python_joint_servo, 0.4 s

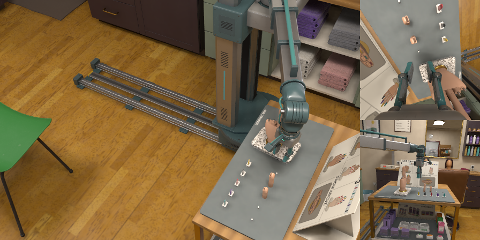R joints 62 87 156 162 -5 -90 -136, 391 -689 923, -9 0 -100, -96 28 9, 32. Torso joints 694. Base. Camera 652 -1618 2165, -40 53 -75, 84 53 -7
arm.servo_j([1.086, 1.527, 0.156, 0.162, -0.086, -1.567, -2.373])
arm.gripper.move(0.032)
torso.move(0.694)
base.move(0.000, 0.000, 0.000)

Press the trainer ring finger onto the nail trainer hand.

arm.servo_j([1.142, 1.451, 0.175, 0.181, -0.003, -1.455, -2.730])
arm.gripper.move(0.033)
